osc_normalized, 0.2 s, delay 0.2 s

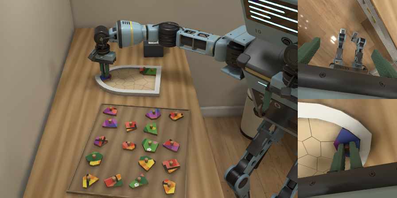R 401 -772 42, 0 0 -100, 52 -86 0, 11. L 350 107 289, 0 0 -100, 0 -100 0, 110. Base. Camera 1142 413 915, -52 -61 -60, -75 66 -1

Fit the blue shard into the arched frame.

[0.001, -0.001, -0.003, 0.000, 0.000, 0.000, 0.87, 0.000, 0.000, 0.000, 0.000, 0.000, 0.000, -1.00, 0.000, 0.000, 0.000]
